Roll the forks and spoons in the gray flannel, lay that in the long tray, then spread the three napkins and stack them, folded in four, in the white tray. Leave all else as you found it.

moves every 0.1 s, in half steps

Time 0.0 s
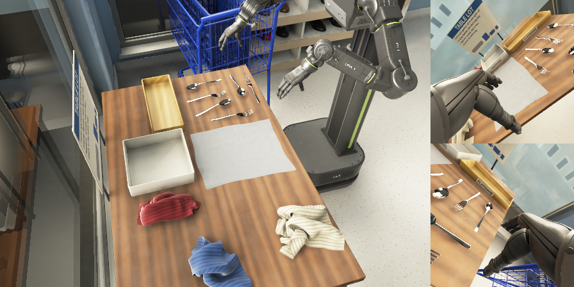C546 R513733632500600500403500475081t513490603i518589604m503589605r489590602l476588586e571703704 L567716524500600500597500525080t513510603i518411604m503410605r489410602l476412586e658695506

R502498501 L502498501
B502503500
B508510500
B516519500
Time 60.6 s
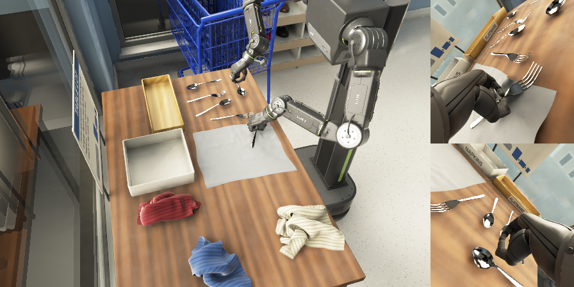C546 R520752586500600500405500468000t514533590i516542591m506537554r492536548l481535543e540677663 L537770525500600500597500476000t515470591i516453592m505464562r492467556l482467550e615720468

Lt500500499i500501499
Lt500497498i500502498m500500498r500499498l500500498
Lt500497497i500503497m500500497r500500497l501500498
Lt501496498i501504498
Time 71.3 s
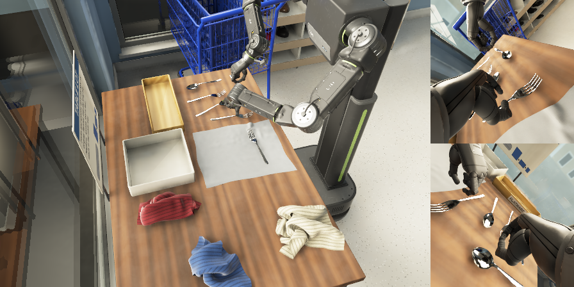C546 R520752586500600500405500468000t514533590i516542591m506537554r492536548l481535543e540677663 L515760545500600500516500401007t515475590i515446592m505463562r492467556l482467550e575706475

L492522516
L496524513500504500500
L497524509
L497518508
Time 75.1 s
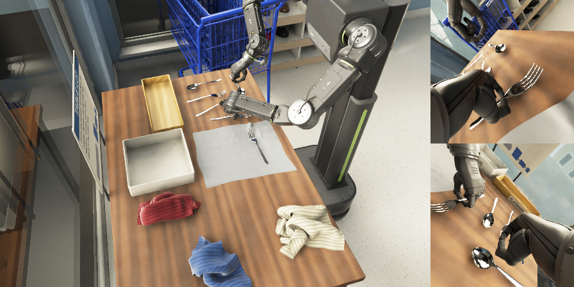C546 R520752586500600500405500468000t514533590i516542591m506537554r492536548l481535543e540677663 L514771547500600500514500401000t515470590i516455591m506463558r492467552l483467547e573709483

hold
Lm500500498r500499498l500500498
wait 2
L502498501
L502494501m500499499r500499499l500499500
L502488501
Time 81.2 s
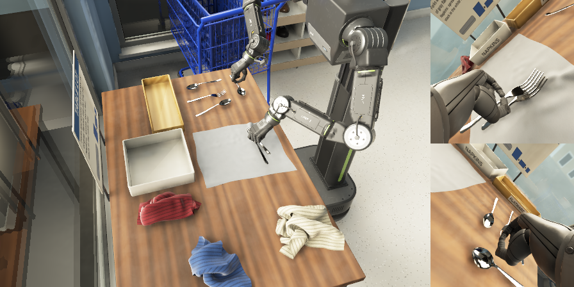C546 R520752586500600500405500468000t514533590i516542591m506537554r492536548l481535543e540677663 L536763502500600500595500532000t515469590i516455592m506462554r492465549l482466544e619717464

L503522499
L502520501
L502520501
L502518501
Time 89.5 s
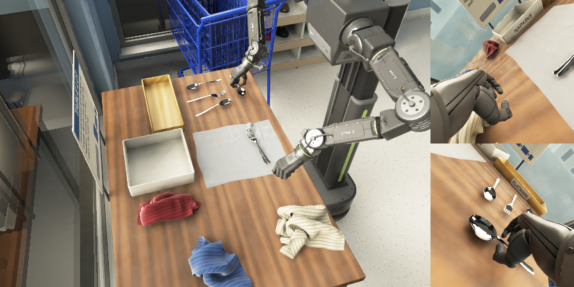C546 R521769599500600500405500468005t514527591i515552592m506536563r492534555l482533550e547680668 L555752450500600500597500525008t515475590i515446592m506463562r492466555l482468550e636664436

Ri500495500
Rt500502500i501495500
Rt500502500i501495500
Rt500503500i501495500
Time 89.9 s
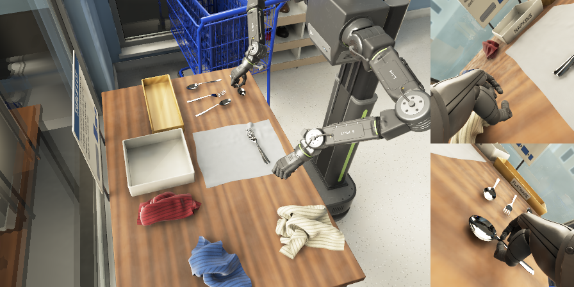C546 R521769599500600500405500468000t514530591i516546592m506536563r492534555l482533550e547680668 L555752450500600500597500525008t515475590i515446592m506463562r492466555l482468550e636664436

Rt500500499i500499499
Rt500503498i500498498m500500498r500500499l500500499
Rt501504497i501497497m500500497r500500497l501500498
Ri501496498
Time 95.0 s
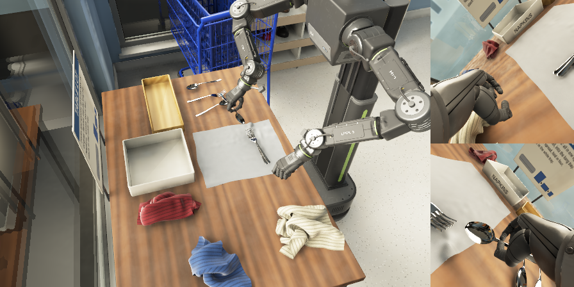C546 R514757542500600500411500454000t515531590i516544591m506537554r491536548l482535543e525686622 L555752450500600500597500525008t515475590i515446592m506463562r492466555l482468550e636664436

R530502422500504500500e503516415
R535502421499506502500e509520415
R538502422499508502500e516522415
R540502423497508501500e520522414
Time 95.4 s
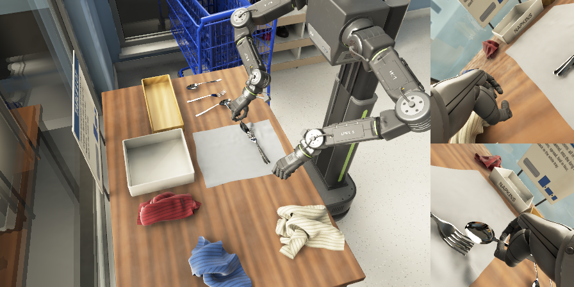C546 R519757526500600500410500457000t515531590i516544591m506537554r491536548l482535543e526689608 L555752450500600500597500525008t515475590i515446592m506463562r492466555l482468550e636664436

R540504423498508499500
R540502423498508499500
R538502422500508500500
R540502425499508502500
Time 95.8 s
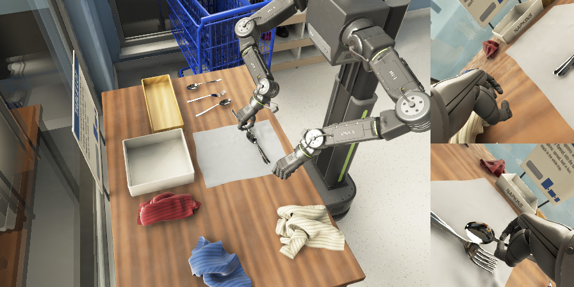C546 R525758515500600500408500461000t515531590i516544591m506537554r491536548l482535543e531693594 L555752450500600500597500525008t515475590i515446592m506463562r492466555l482468550e636664436

R537504428499508502500e549532428
R535506434497508501500e554540438
R529508444e555542449
R526512454498506499500e554538459
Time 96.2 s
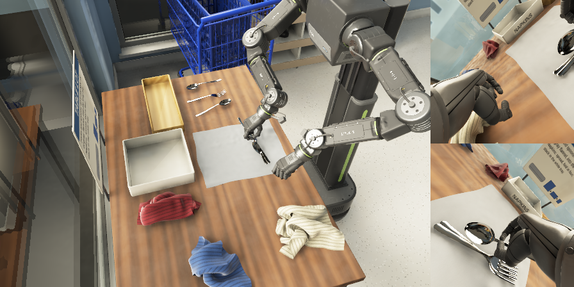C546 R531759501500600500406500466000t515531590i516544591m506537554r491536548l482535543e539698583 L555752450500600500597500525008t515475590i515446592m506463562r492466555l482468550e636664436

R520516466e547532467
R516518476e538526475
R511522487e529520482
R506522494499500502500
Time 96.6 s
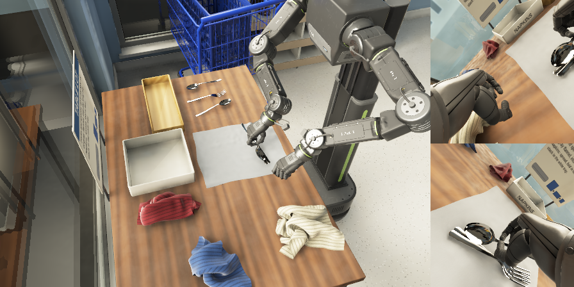C546 R534762496500600500405500467000t515531590i516544591m506537554r491536548l482535543e545703578 L555752450500600500597500525008t515475590i515446592m506463562r492466555l482468550e636664436

R505522497
R505520497e519514494
R503518499e520518496
R504514499e520518498
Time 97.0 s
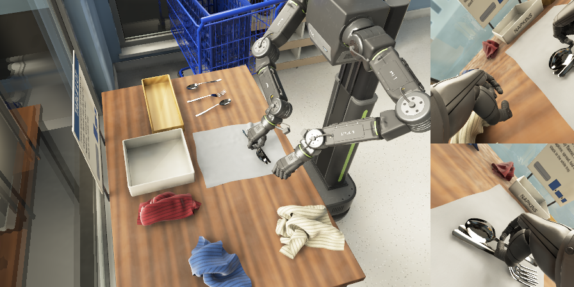C546 R534766495500600500406500467000t515531590i516544591m506537554r491536548l482535543e548705577 L555752450500600500597500525008t515475590i515446592m506463562r492466555l482468550e636664436

R502510501
hold
R502502501
hold
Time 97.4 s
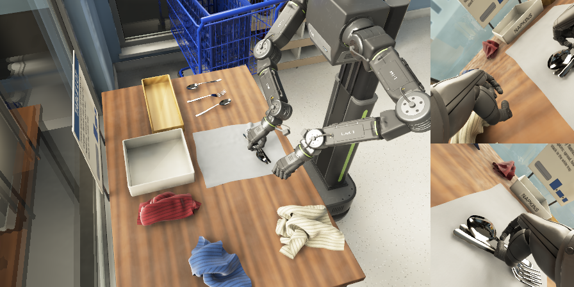C546 R534768495500600500406500467000t515531590i516545591m506537554r491536548l482535543e550707577 L555752450500600500597500525008t515475590i515446592m506463562r492466555l482468550e636664436

Rt500504499i501496498
R501500503
hold
hold
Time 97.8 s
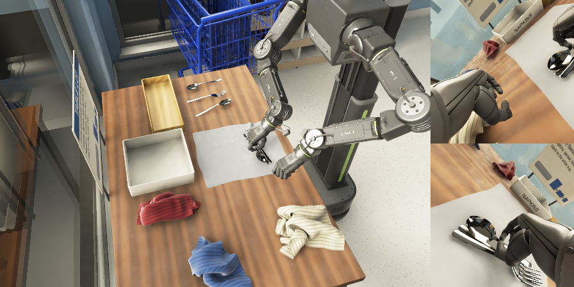C546 R535768494500600500405500467000t515531590i516545592m506537554r491536548l482535543e550707577 L555752450500600500597500525008t515475590i515446592m506463562r492466555l482468550e636664436

hold
Rt500503499
Rt500501500i500499500
Rt500499500i500501500
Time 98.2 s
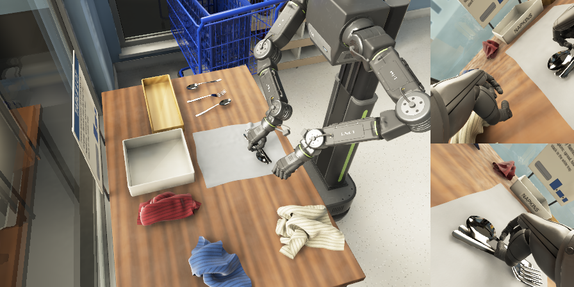C546 R535768494500600500405500467000t515531591i516545592m506537554r491536548l482535543e550707577 L555752450500600500597500525008t515475590i515446592m506463562r492466555l482468550e636664436

Rt500498500i500502500
Rt500498500i500502500
Rt500496500i500504500m500500501r500500501l500500501
Rt500495500i499507500m500499504r500500503
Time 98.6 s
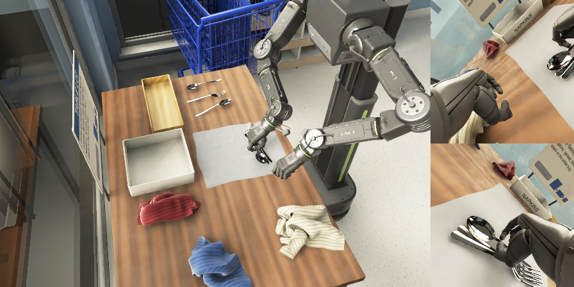C546 R535768495500600500405500467001t515529591i516547592m506537554r491536548l482535544e550707577 L555752450500600500597500525008t515475590i515446592m506463562r492466555l482468550e636664436

Rt500496500m500499506l500498504
Ri499504500m500499506r500500503
Ri499502500r500498505l500499502
Rm499500502r501498503l501500501
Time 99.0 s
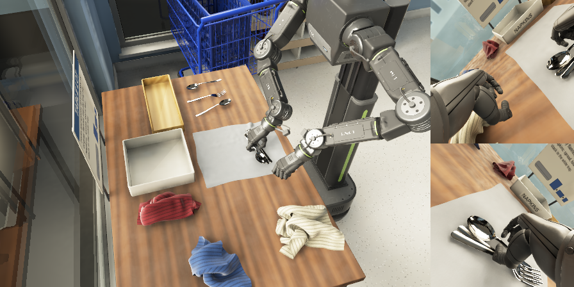C546 R535768494500600500406500467007t515525591i515553592m506536561r491535552l481533547e550707577 L555752450500600500597500525008t515475590i515446592m506463562r492466555l482468550e636664436

Rr500499503l501500501
Rm500500501
Rl500500501
Rl500500501
Rl500500502
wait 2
R501496503
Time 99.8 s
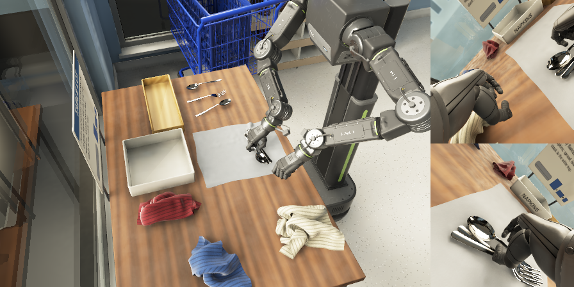C546 R535768494500600500406500467008t515525591i515554592m506536562r491534555l482533550e550707577 L555752450500600500597500525008t515475590i515446592m506463562r492466555l482468550e636664436

R501490503
R501482503
R501476503
R501470504
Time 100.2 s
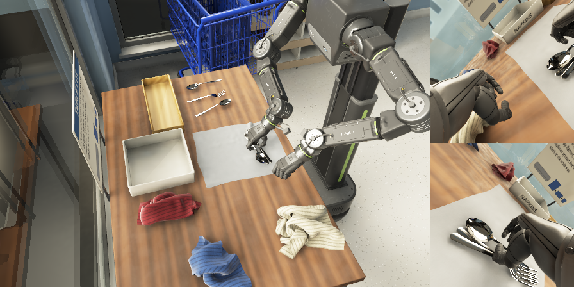C546 R535765494500600500406500467008t515525591i515554592m506536562r491534555l482533550e549707577 L555752450500600500597500525008t515475590i515446592m506463562r492466555l482468550e636664436

R497466508500496500500
R492468516500490500500
R487474527500482500500
R478482541500470500500
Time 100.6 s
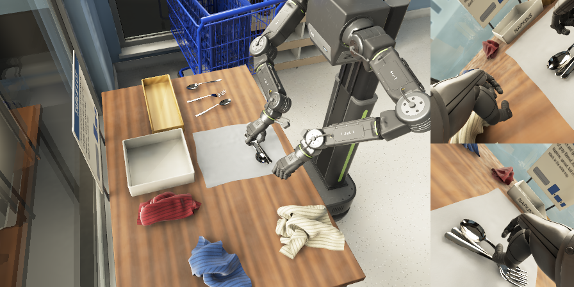C546 R533760497500600500408500461008t515525591i515554592m506536562r491534555l482533550e546705581 L555752450500600500597500525008t515475590i515446592m506463562r492466555l482468550e636664436

R470490551500462500500
R468494559500456500500
R467496563500454500500e449478584
R466496565500454500500e451472585
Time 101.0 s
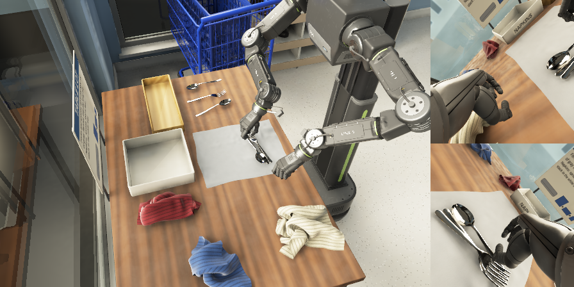C546 R528759506499600500420499440008t515525591i515554592m506536562r491534555l482533550e538704594 L555752450500600500597500525008t515475590i515446592m506463562r492466555l482468550e636664436

R466496565500454500500e456468582
R466496565501454498500e461464580
R464494564501454498500
R464496564501454498500
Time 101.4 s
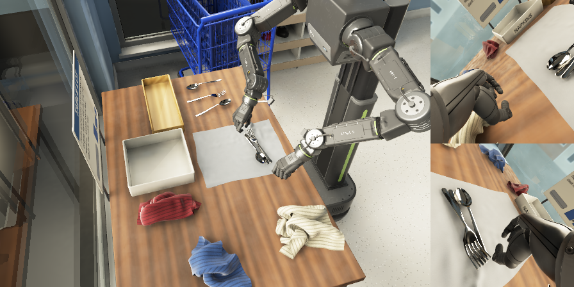C546 R522759517499600500439500421008t515525591i515554592m506536562r491534555l482533550e531698608 L555752450500600500597500525008t515475590i515446592m506463562r492466555l482468550e636664436

R464496564500452500500
R466496565498452499500
R466496565500452500500
R466496565501454498500
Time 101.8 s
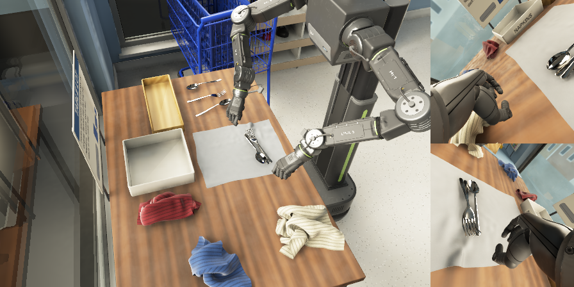C546 R516759527499600500463500407008t515525591i515554592m506536562r491534555l482533550e527691619 L555752450500600500597500525008t515475590i515446592m506463562r492466555l482468550e636664436

R465496562501454498500e473426531
R464496564501454498500
R462496563501454498500
R460496565500454500500
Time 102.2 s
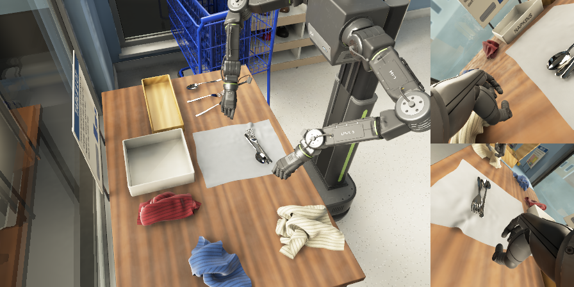C546 R510758538500600501489501401008t515525591i515554592m506536562r491534555l482533550e523679624 L555752450500600500597500525008t515475590i515446592m506463562r492466555l482468550e636664436

R460494563500454500500
R462494563500454500500
R467494563500454500500
R467496563498452499500
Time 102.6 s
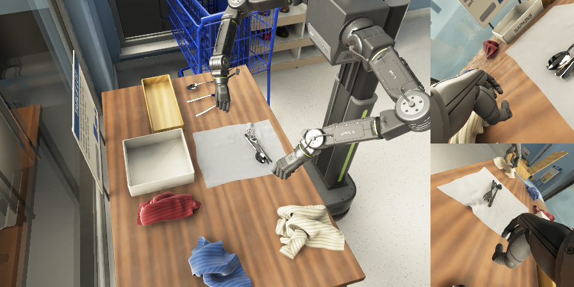C546 R504757548499600501515501401008t515525591i515554592m506536562r491534555l482533550e524678630 L555752450500600500597500525008t515475590i515446592m506463562r492466555l482468550e636664436

R467496563498452499500
R467498563500454500500e506518506
R468500559500456500500e503510497
R472506552500464500500
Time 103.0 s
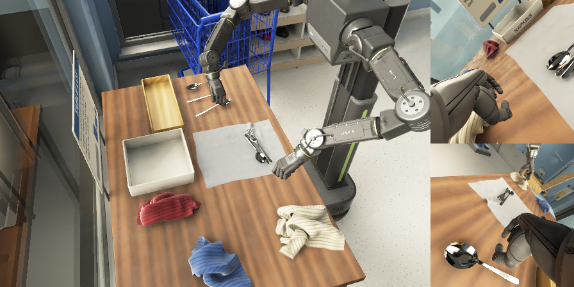C546 R498757558500600500541500409008t515525591i515554592m506536562r491534555l482533550e525682632 L555752450500600500597500525008t515475590i515446592m506463562r492466555l482468550e636664436

R477510543500472500500
R485516533500482500500
R490522524
R494524517
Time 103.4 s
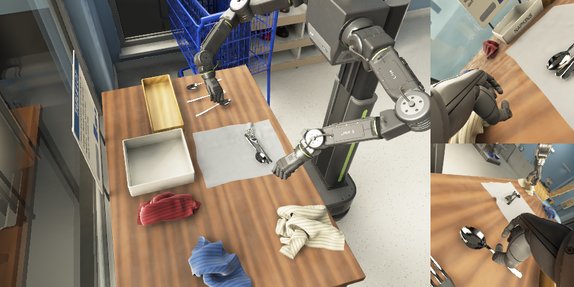C546 R495760563500600499550499413008t515525591i515554592m506536562r491534555l482533550e526684631 L555752450500600500597500525008t515475590i515446592m506463562r492466555l482468550e636664436

R496524513
R497518509
R498512506
R499506504
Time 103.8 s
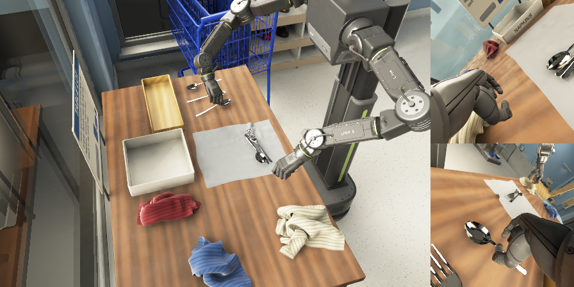C546 R495763564500600500550500413008t515525591i515554592m506536562r491534555l482533550e527686630 L555752450500600500597500525008t515475590i515446592m506463562r492466555l482468550e636664436

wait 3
R501500503
R501502503
R502506501
R502510501
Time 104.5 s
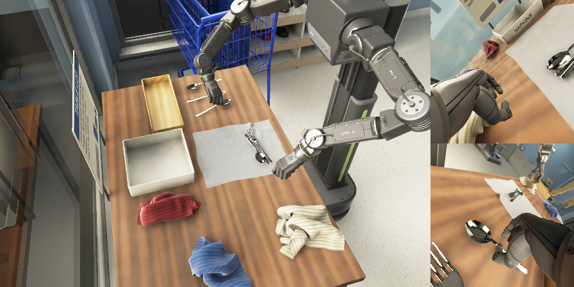C546 R494764564500600500550500413008t515525591i515554592m506536562r491534555l482533550e527687630 L555752450500600500597500525008t515475590i515446592m506463562r492466555l482468550e636664436

R502514501
R503516503
R503516503
R501514503
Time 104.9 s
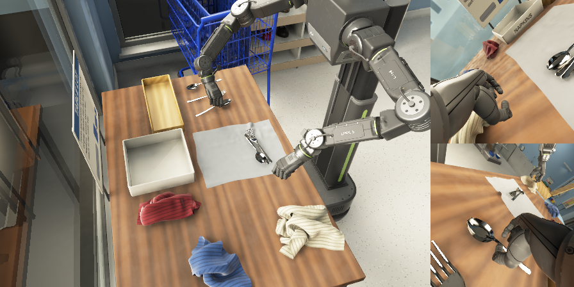C546 R495767564500600500550500413008t515525591i515554592m506536562r491534555l482533550e527688628 L555752450500600500597500525008t515475590i515446592m506463562r492466555l482468550e636664436

R501512503
R501508503
hold
hold
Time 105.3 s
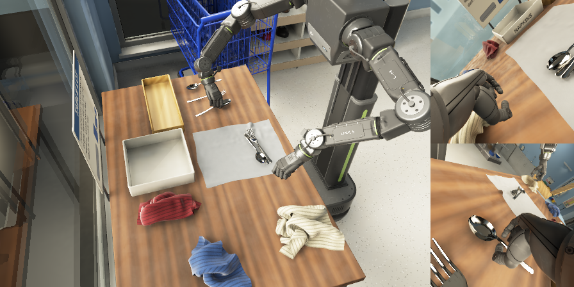C546 R495769564500600500550500413008t515525591i515554592m506536562r491534555l482533550e528689628 L555752450500600500597500525008t515475590i515446592m506463562r492466555l482468550e636664436

hold
Rt500502500i500497500
Rt500505500i501495500
Ri501495500
Ri501495500
